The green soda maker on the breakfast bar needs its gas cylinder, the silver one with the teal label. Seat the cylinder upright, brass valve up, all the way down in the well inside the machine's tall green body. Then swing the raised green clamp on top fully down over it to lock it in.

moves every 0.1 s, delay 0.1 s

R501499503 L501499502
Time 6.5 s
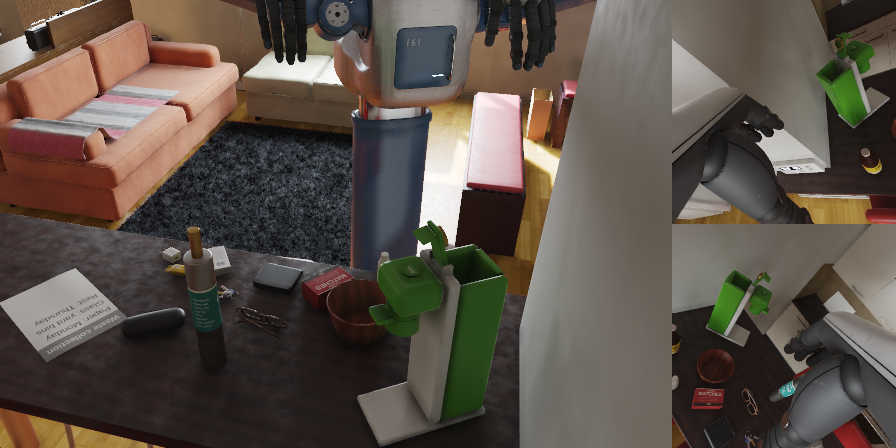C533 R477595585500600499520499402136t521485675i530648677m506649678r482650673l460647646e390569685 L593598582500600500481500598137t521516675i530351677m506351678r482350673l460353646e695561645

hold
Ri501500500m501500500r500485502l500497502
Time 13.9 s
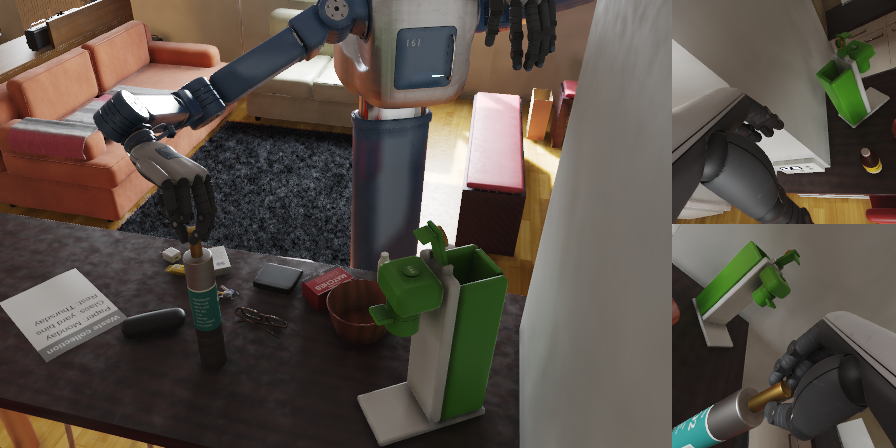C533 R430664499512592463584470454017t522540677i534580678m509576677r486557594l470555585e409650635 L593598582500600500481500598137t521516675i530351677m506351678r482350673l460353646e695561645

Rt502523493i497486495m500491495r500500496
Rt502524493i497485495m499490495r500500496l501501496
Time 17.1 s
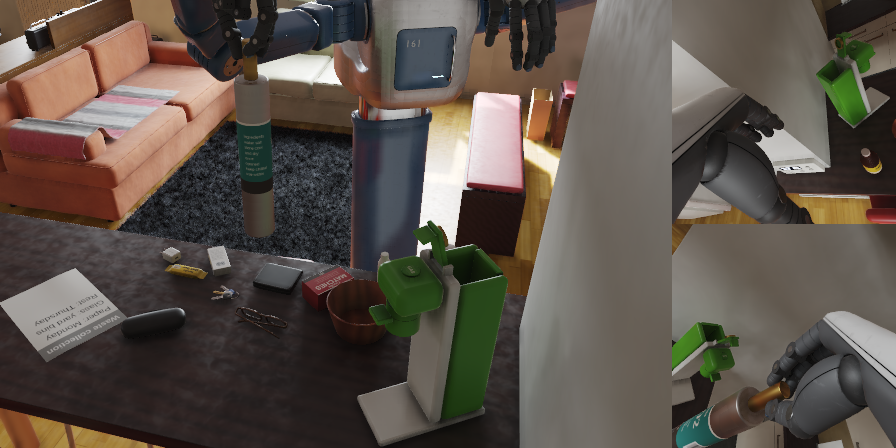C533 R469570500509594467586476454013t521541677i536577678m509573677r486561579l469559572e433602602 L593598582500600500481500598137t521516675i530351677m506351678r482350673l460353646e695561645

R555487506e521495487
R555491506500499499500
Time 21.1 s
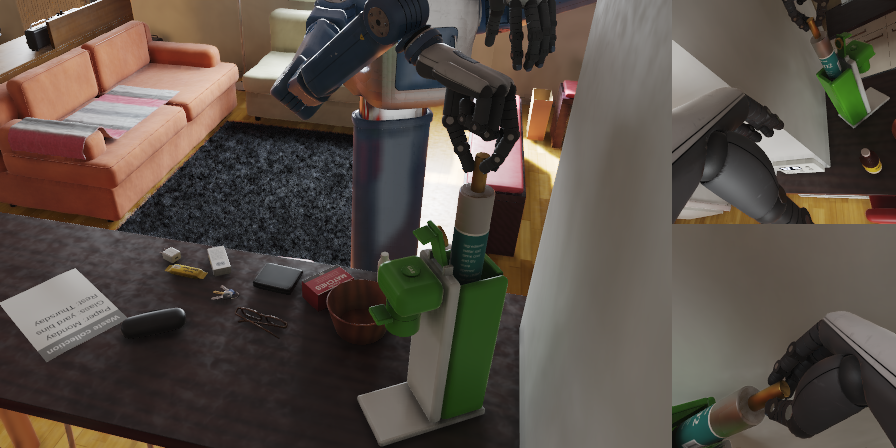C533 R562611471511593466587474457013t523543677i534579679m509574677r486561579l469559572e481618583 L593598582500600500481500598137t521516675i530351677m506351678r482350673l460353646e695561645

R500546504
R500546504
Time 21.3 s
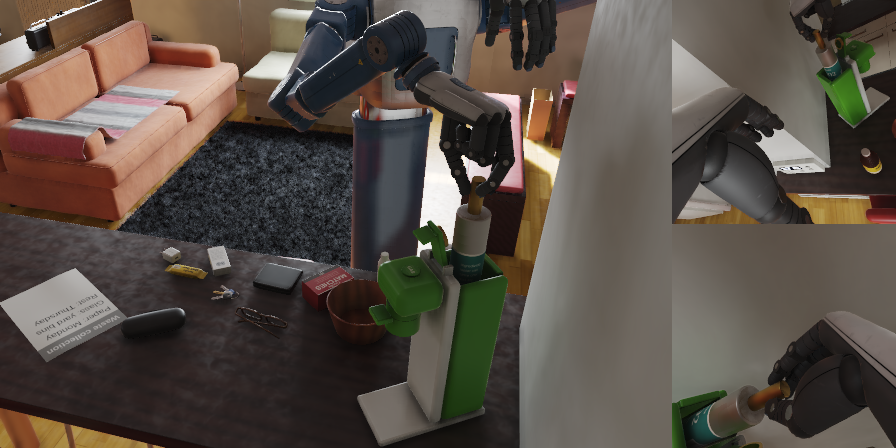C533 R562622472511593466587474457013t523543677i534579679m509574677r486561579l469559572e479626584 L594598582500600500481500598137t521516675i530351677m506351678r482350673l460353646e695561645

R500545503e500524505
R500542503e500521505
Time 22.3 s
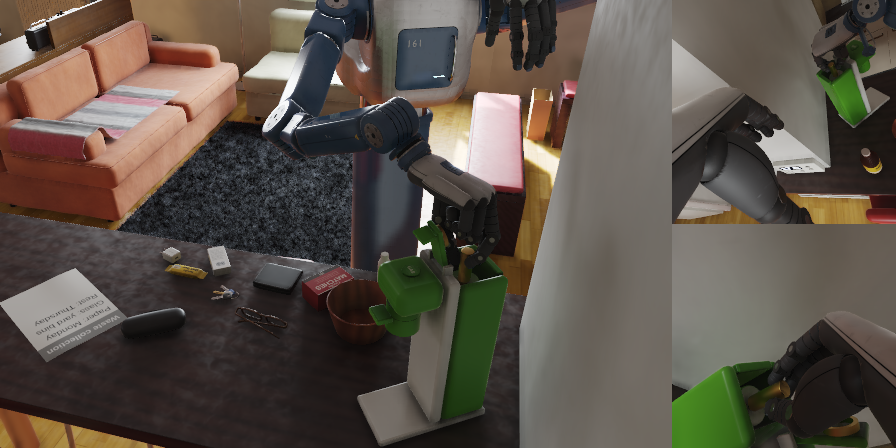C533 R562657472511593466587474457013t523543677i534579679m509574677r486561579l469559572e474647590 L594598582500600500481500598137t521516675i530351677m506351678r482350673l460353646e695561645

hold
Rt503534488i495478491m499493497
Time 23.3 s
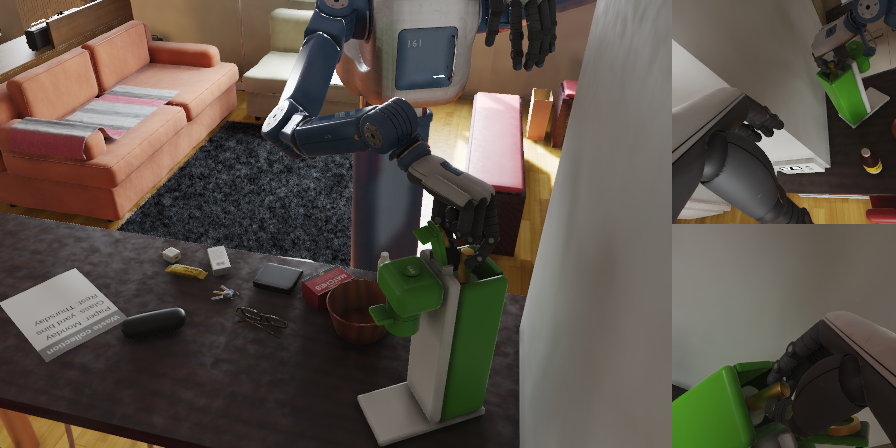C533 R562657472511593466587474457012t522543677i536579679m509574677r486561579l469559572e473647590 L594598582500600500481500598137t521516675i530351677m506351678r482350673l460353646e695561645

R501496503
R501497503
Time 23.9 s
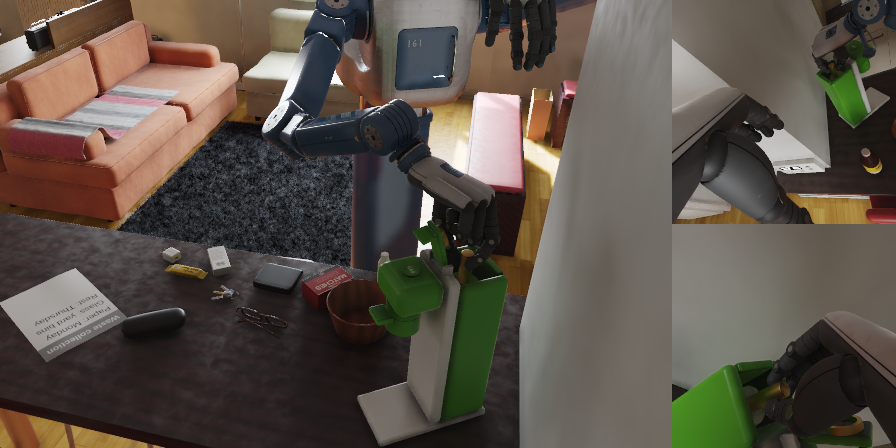C533 R562658472511593466587474457012t522543677i536579679m509574677r486561579l469559572e474648590 L594598582500600500481500598137t521516675i530351677m506351678r482350673l460353646e695561645

R500497503
hold
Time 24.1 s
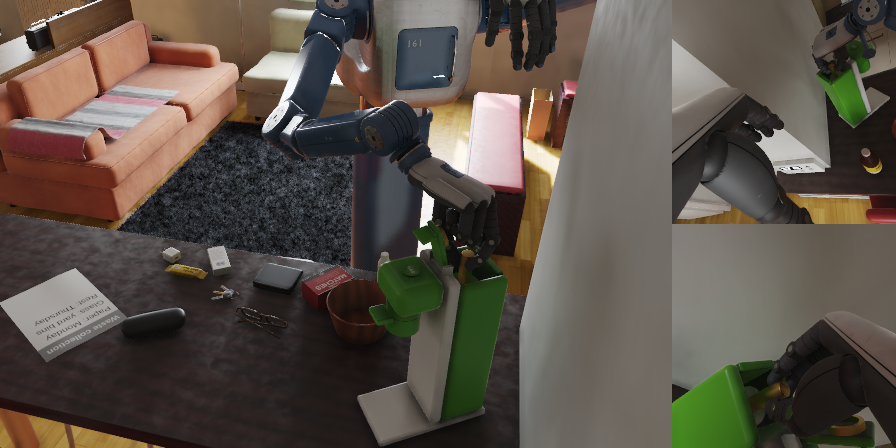C533 R562658472511593466587474457012t522543677i536579679m509574677r486561579l469559572e473648591 L594598582500600500481500598137t521516675i530351677m506351678r482350673l460353646e695561645

R501496503
R501496503
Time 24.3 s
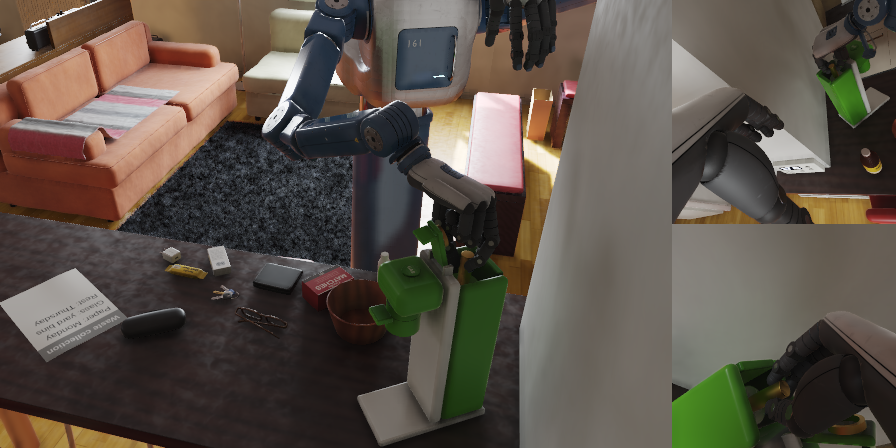C533 R562659472511593466587474457012t522543677i536579679m509574678r486561579l469559572e474648591 L594598582500600500481500598137t521516675i530351677m506351678r482350673l460353646e695561645

R501497503
hold
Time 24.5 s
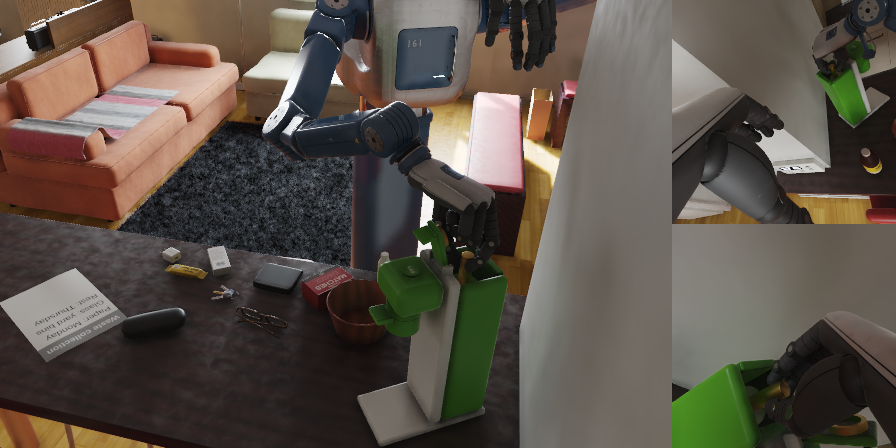C533 R562659472511593466587474457012t522543677i536579679m509574677r486561579l469559572e474648591 L594598582500600500481500598137t521516675i530351677m506351678r482350673l460353646e695561645

R500496504
R500496504
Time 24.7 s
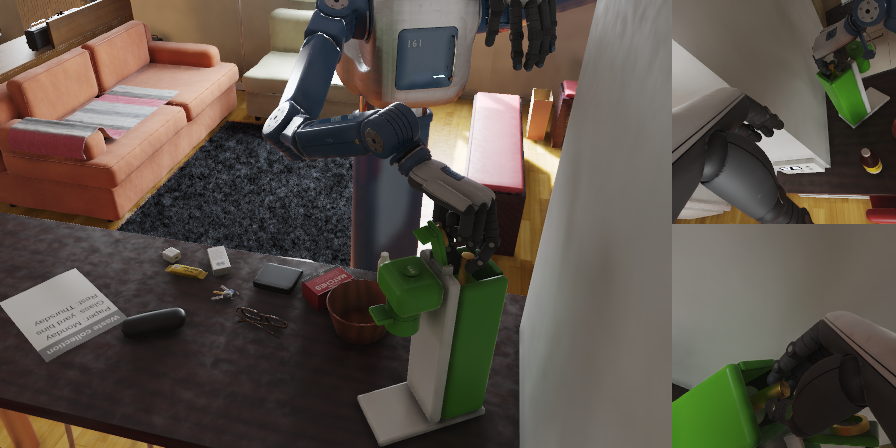C533 R562659472511593466587474457012t522543677i536579679m509574677r486561579l469559572e474648591 L594598582500600500481500598137t521516675i530351677m506351678r482350673l460353646e695561645

hold
R500496503
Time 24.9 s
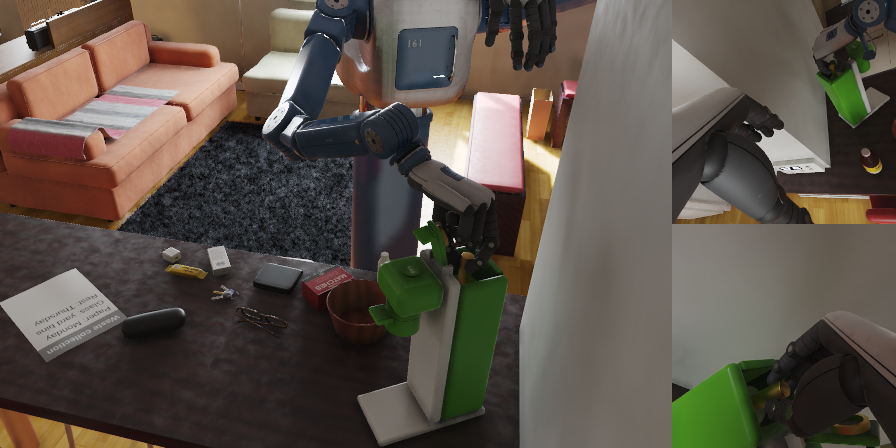C533 R562660472511593466587474457012t522543677i536579679m509574677r486561579l469559572e473649591 L594598582500600500481500598137t521516675i530351677m506351678r482350673l460353646e695561645

hold
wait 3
Rt495484500i501506501m501507500
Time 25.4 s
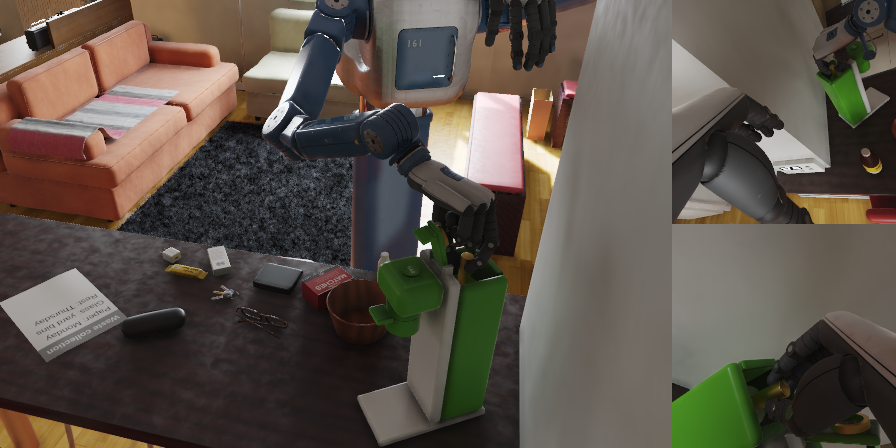C533 R562660472511593466587474457012t522543677i536579679m509574677r486561579l469559572e474649591 L594598582500600500481500598137t521516675i530351677m506351678r482350673l460353646e695561645

Ri500506501
Rt496484499i499507500m502507499
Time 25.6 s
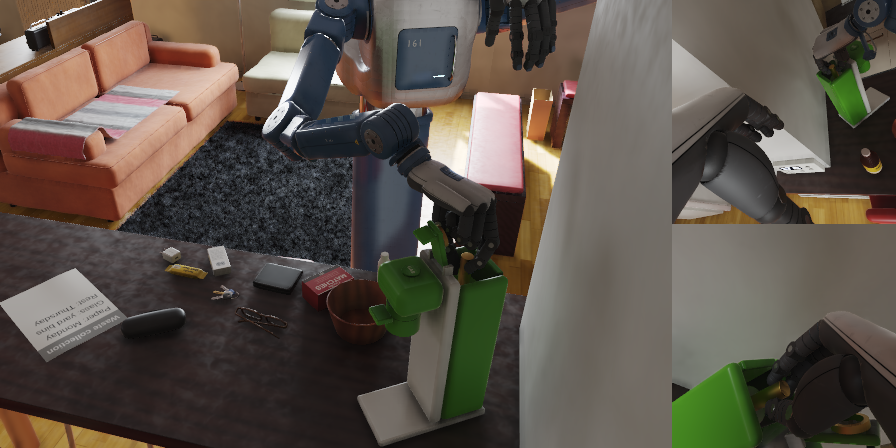C533 R562660472511593466587474457015t522541677i536579679m509575677r486561579l469559572e474649591 L594598582500600500481500598137t521516675i530351677m506351678r482350673l460353646e695561645

R500503503i499507500m501507499
Rt500502500i498507500m498508501
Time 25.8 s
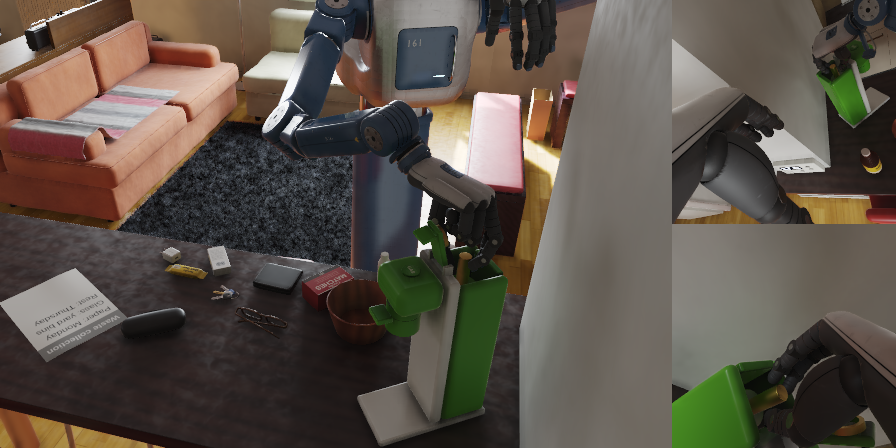C533 R562658472511593466587474457033t518528676i535584679m510580677r486561579l469559572e474648591 L594598582500600500481500598137t521516675i530351677m506351678r482350673l460353646e695561645

Rt501507501i498507500m498507502
Rt502511501i498506499m497504501
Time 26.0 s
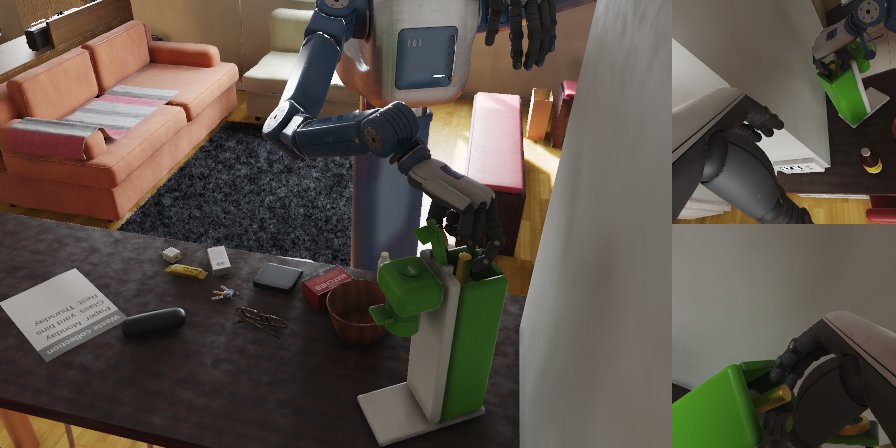C533 R562659472511593466587474457039t518527676i534589679m510585677r486561579l469559572e474649591 L594598583500600500481500598137t521516675i530351677m506351678r482350673l460353646e695561645

Rt501506500i498503499
Rt500501500i498502500m498501500
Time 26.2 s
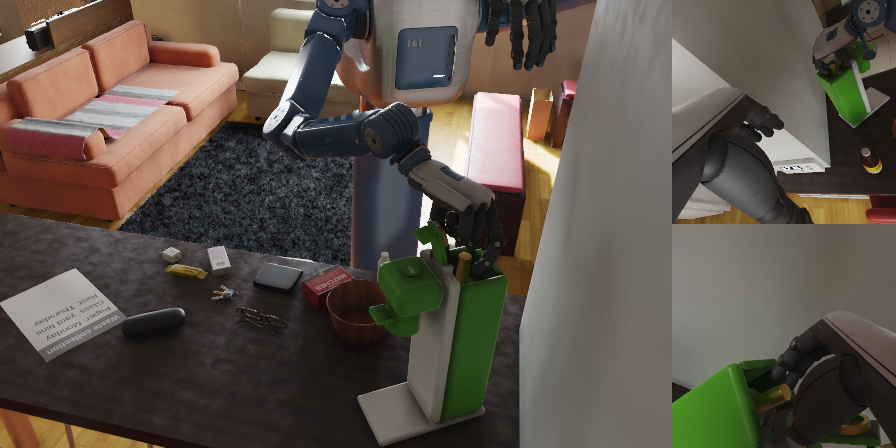C533 R562660472511593466587474457036t519533677i533593679m508589678r486561579l469559572e474649591 L594598582500600500481500598137t521516675i530351677m506351678r482350673l460353646e695561645

Rt499497500i498501500
hold
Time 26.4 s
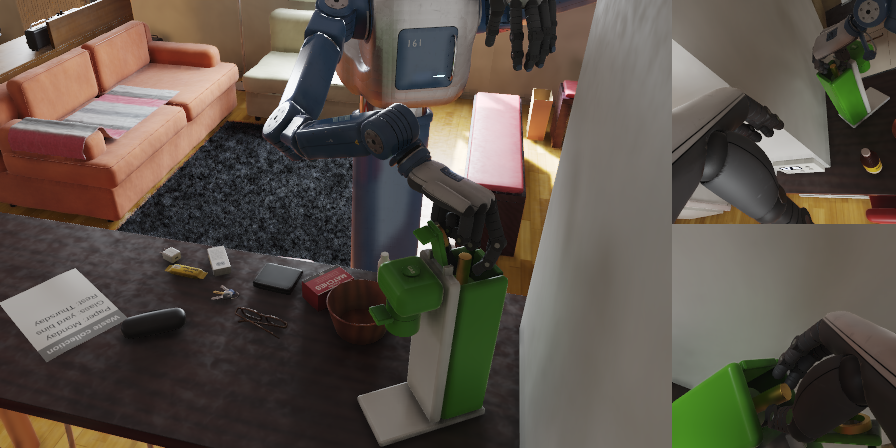C533 R562660472511594466587474457035t519536677i532594678m507589678r486561579l469559572e474649591 L594598582500600500481500598137t521516675i530351677m506351678r482350673l460353646e695561645

R501498502
R501497502
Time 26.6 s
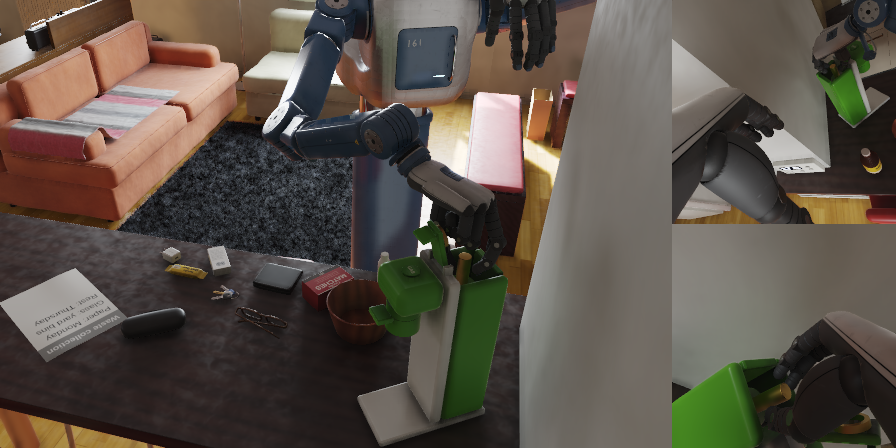C533 R562660472511593466587474457037t519534677i530595678m506590678r486561579l469559572e474649591 L594598582500600500481500598137t521516675i530351677m506351678r482350673l460353646e695561645

R501491502
R501483502
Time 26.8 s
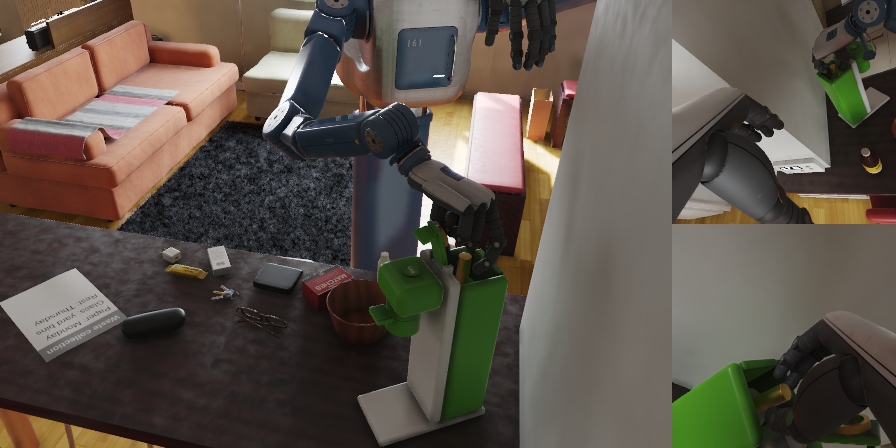C533 R562660472511593466587474457038t519533677i530595678m506590678r486561579l469559572e474649591 L594598582500600500481500598137t521516675i530351677m506351678r482350673l460353646e695561645

R502468502
R503456502500500499500
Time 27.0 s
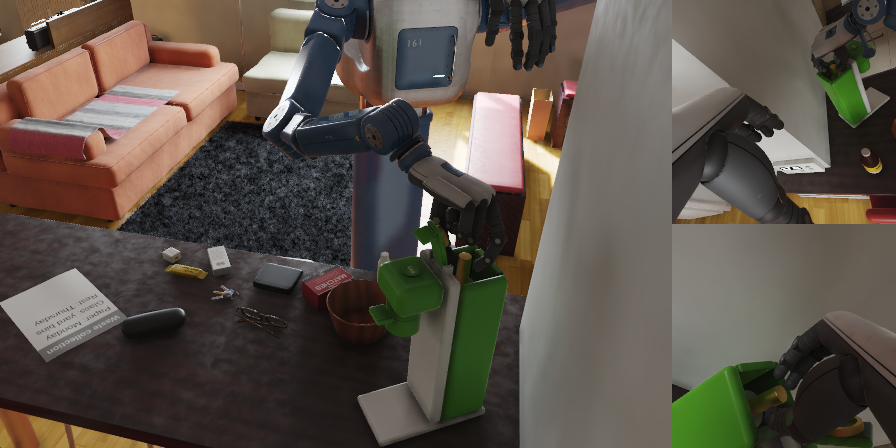C533 R562657472511593466587474457038t519533677i530595678m506590678r486561579l469559572e474647590 L594598582500600500481500598137t521516675i530351677m506351678r482350673l460353646e695561645

R502448502501501498500
R500447500502502497500
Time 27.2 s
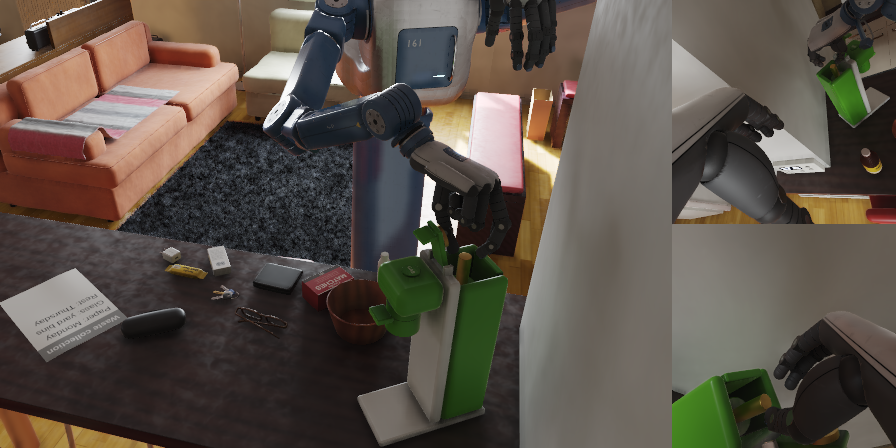C533 R563648472512593466587474457038t519533677i530595678m506590678r486561579l469559572e475643588 L594598582500600500481500598137t521516675i530351677m506351678r482350673l460353646e695561645

R493449495502503495500
R483456490503504493500
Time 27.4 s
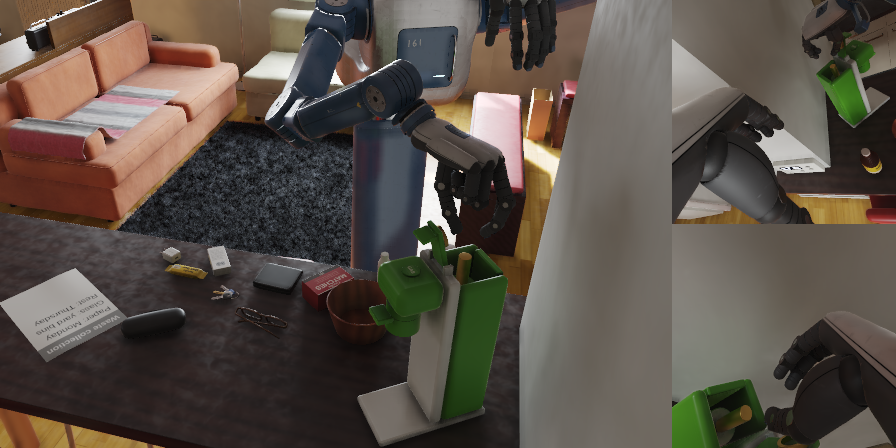C533 R563636472513594467585473456038t519533677i530595678m506590678r486561579l469559572e477637586 L594598582500600500481500598137t521516675i530351677m506351678r482350673l460353646e695561645

R469471482503505492500
R459485477504506491500
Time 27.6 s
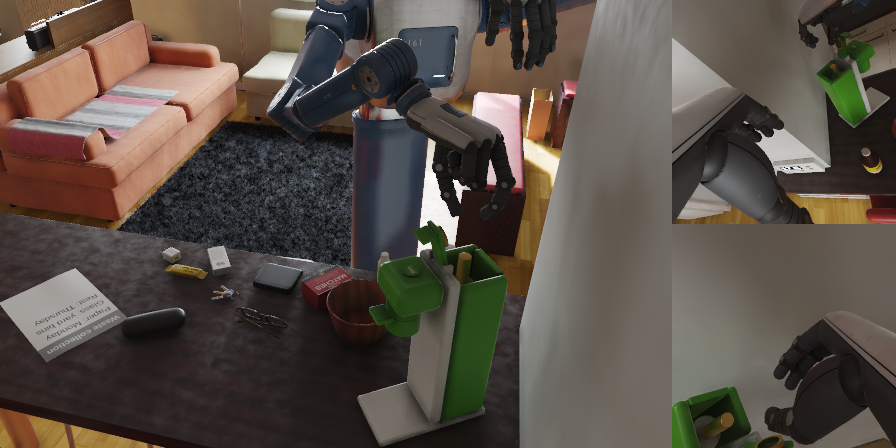C533 R560627470517594469583469453038t519533677i530595678m506590678r486561579l469559572e478631585 L594598582500600500481500598137t521516675i530351677m506351678r482350673l460353646e694561645

R454497474504506491500
R456505476503506491500
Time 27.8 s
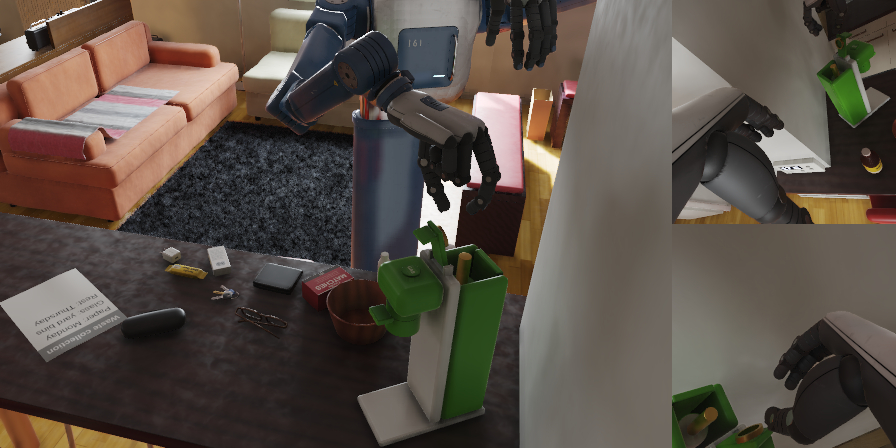C533 R552623464522593472578466448038t519533677i530595678m506590678r486561579l469559572e477628585 L594598582500600500481500598137t521516675i530351677m506351678r482350673l460353646e695561645

R469519484502504494500
R485532493500503497500e499511501
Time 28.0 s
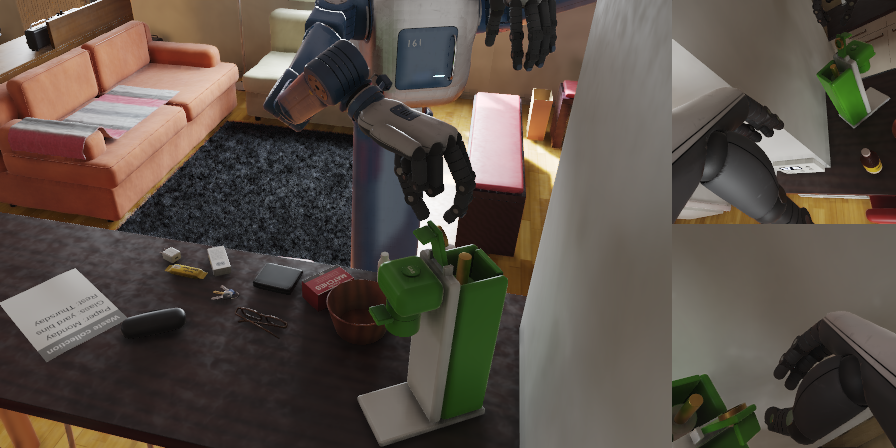C533 R542624458527593474574462444038t519533677i530595678m506590678r486561579l469559572e475626585 L593598582500600500481500598137t521516675i530351677m506351678r482350673l460353646e695561645

R503534501
R514527507
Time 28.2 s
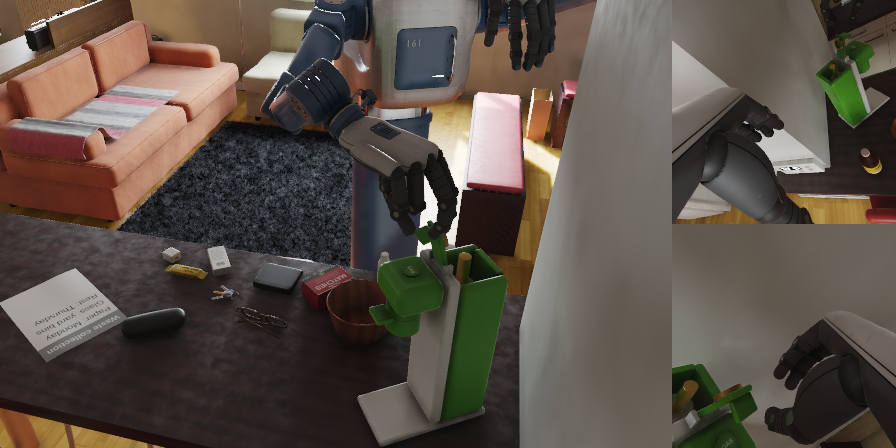C533 R538631456530592474572461442038t519533677i530595678m506590678r486561579l469559572e474629586 L593598582500600500481500598137t521516675i530351677m506351678r482350673l460353646e695561645

R523513511
R527502513
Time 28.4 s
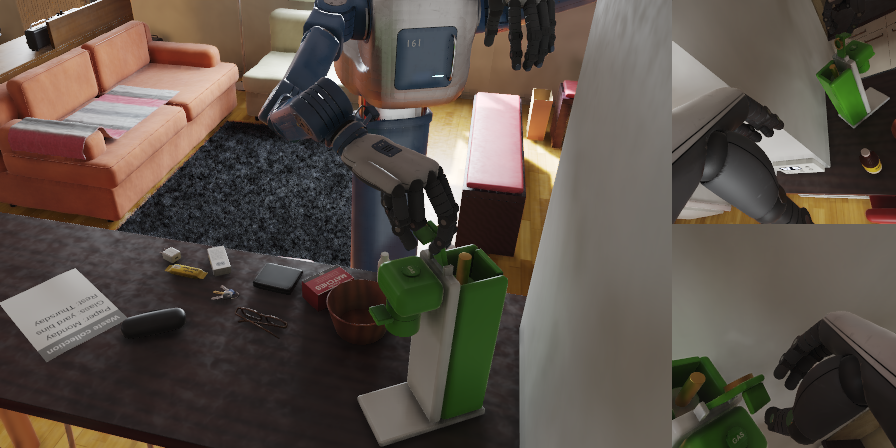C533 R540638456530592474571460442038t519533677i530595678m506590678r486561579l469559572e473635587 L593598582500600500481500598137t521516675i530351677m506351678r482350673l460353646e695561645

R530496514
R531497514t503501499
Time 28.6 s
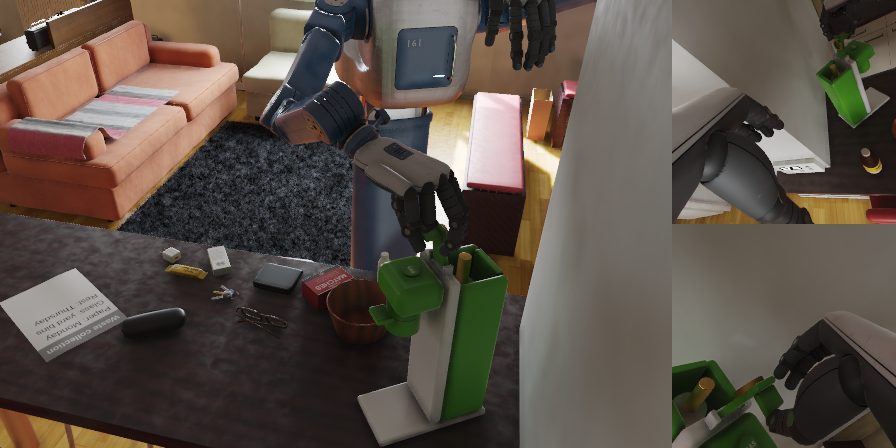C533 R545639459529592473571460442039t516532677i530595678m506590678r486561579l469559572e474637587 L593598582500600500481500598137t521516675i530351677m506351678r482350673l460353646e695561645

R532499514t505501499
R532503514t505500499
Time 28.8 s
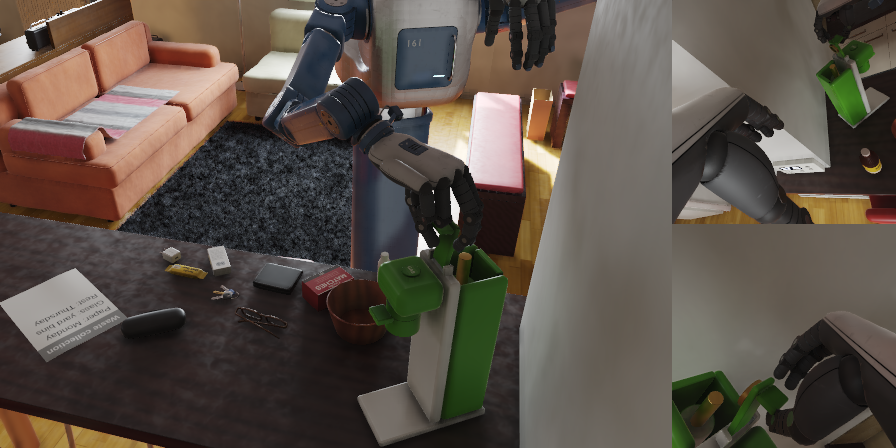C533 R551638461529592473571460442038t517533676i530595678m506590678r486561579l469559572e475638587 L593598582500600500481500598137t521516675i530351677m506351678r482350673l460353646e695561645

R529509514t505499500
R523512512t504498501
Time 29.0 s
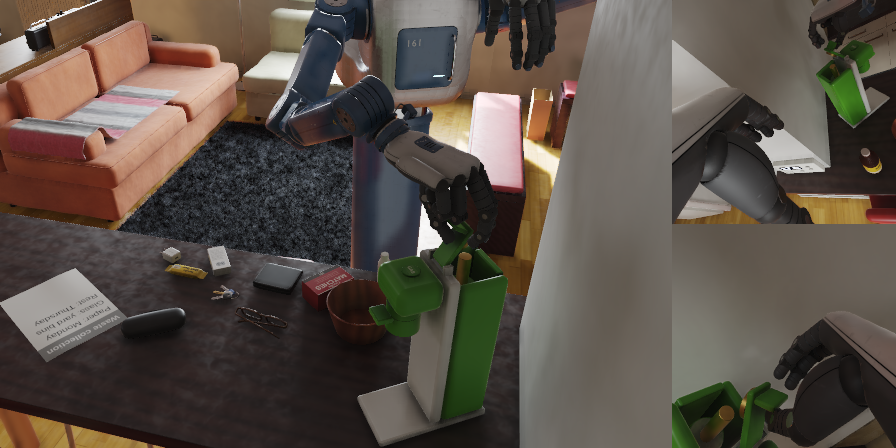C533 R558639464529592473571461442037t520534675i530595678m506590678r486561579l469559572e477640587 L593598582500600500481500598137t521516675i530351677m506351678r482350673l460353646e695561645

R518513510t504500501
R513513508t504503501
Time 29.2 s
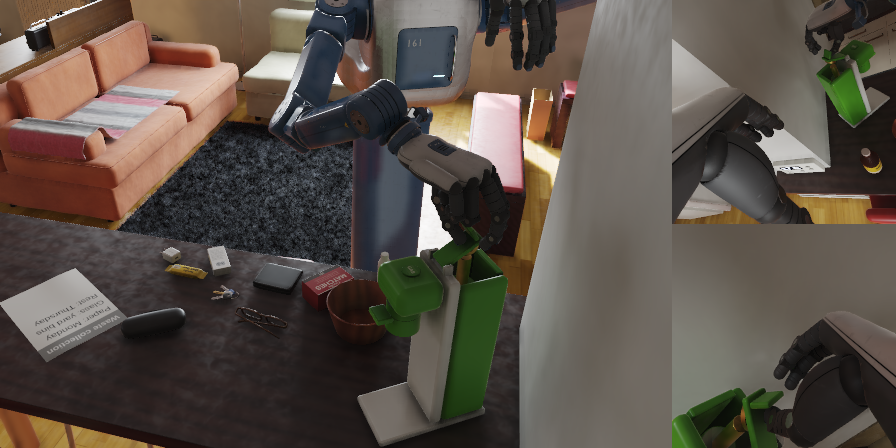C533 R563641466529592473571461442038t521533676i530595678m506590678r486561579l469559572e478643588 L594598582500600500481500598137t521516675i530351677m506351678r482350673l460353646e695561645

R508512505t503504501
R504510503t502504501
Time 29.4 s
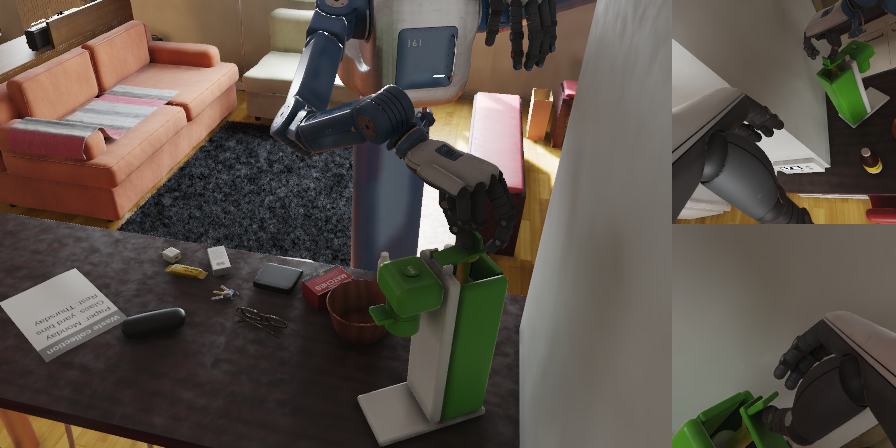C533 R566645467529592473571461442037t523534676i530595678m506590678r486561579l469559572e479645588 L594598582500600500481500598137t521516675i530351677m506351678r482350673l460353646e695561645

R502508502t497498500
R502507503t496494500
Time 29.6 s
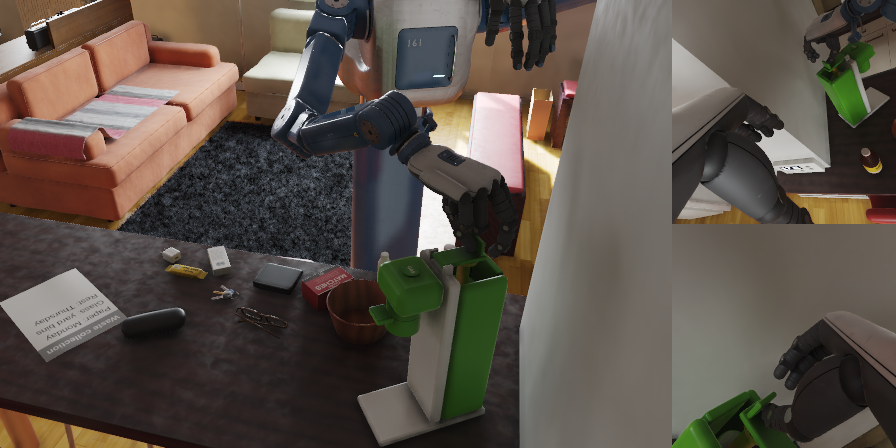C533 R567647468529592473571460442034t524537677i530595678m506590678r486561579l469559572e479647589 L594598582500600500481500598137t521516675i530351677m506351678r482350673l460353646e695561645

R502508502t495488500
Rt496483500
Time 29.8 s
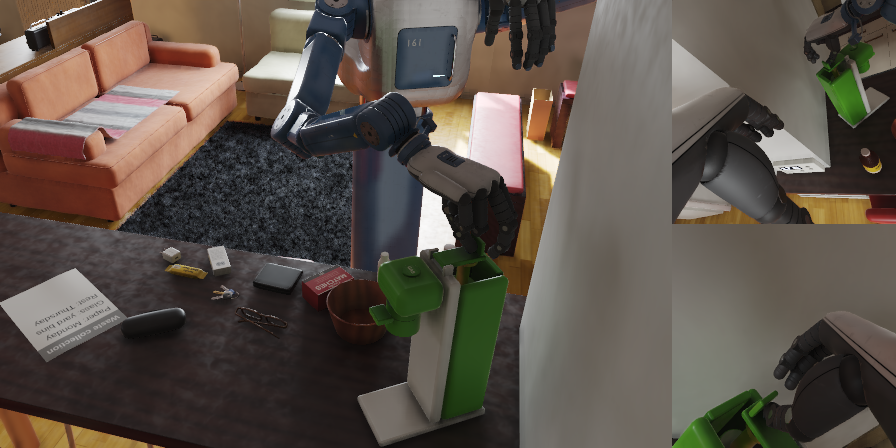C533 R567647468529592473571460442033t522538676i530595678m506590678r486561579l469559572e479647589 L593598583500600500481500598137t521516675i530351677m506351678r482350673l460353646e695561645

Rt496480501
Rt497482501
